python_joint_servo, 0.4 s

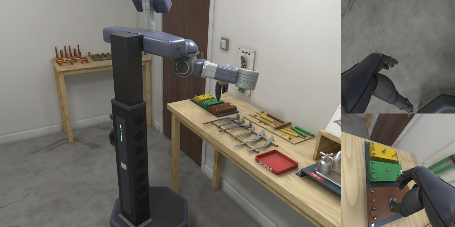R joints 63 82 -104 114 65 -43 19, 446 -149 949, 2 2 -100, 77 64 3, 37, tips 15 21 124, 24 72 125, 6 75 125, -10 41 66, -21 40 60. L joints 90 11 -5 32 2 -35 -7, 107 468 496, -9 -47 -88, -15 -87 48, 96, tips 15 12 123, 21 -106 124, 4 -106 125, -13 -107 122, -28 -104 102. Torso joints 615. Base. Camera -948 -1185 1612, 63 66 -41, 72 -69 0
right.servo_j([1.099, 1.434, -1.818, 1.984, 1.133, -0.753, 0.334])
right.gripper.move(0.037)
right.move_thumb(0.015, 0.021, 0.124)
right.move_index(0.024, 0.072, 0.125)
right.move_middle(0.006, 0.075, 0.125)
right.move_ring(-0.010, 0.041, 0.066)
right.move_little(-0.021, 0.040, 0.060)
left.servo_j([1.572, 0.200, -0.088, 0.556, 0.040, -0.608, -0.117])
left.gripper.move(0.096)
left.move_thumb(0.015, 0.012, 0.123)
left.move_index(0.021, -0.106, 0.124)
left.move_middle(0.004, -0.106, 0.125)
left.move_ring(-0.013, -0.107, 0.122)
left.move_little(-0.028, -0.104, 0.102)
torso.move(0.615)
base.move(0.000, 0.000, 0.000)

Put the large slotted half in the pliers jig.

right.servo_j([1.404, 1.497, -1.861, 1.959, 1.610, -0.706, -0.358])
right.gripper.move(0.031)
right.move_thumb(0.015, 0.024, 0.124)
right.move_index(0.024, 0.070, 0.125)
right.move_middle(0.006, 0.070, 0.125)
right.move_little(-0.021, 0.040, 0.059)
left.servo_j([1.572, 0.198, -0.089, 0.560, 0.038, -0.611, -0.115])
